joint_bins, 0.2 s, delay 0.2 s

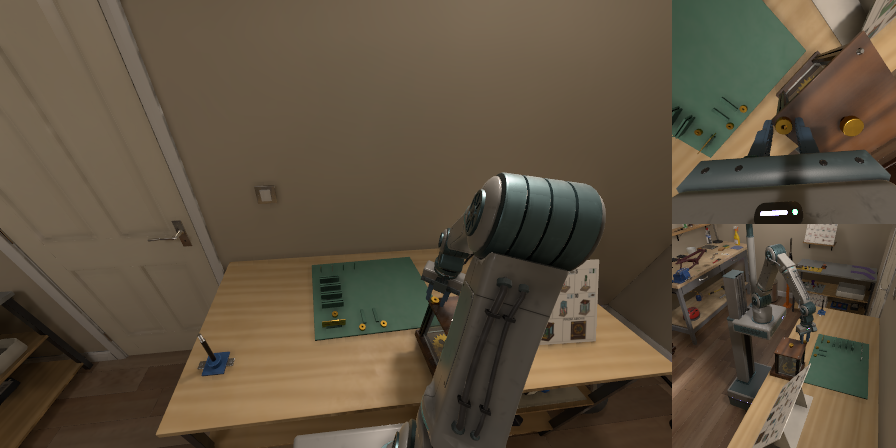R joints 31 20 3 116 -2 44 -167, 440 -210 225, 0 0 -100, -64 -77 0, 31. Torso joints 600. Base. Camera 12 142 811, 83 -7 -55, -9 -100 0

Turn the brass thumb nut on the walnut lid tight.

128 128 128 128 128 128 128 29 128 128 128 128
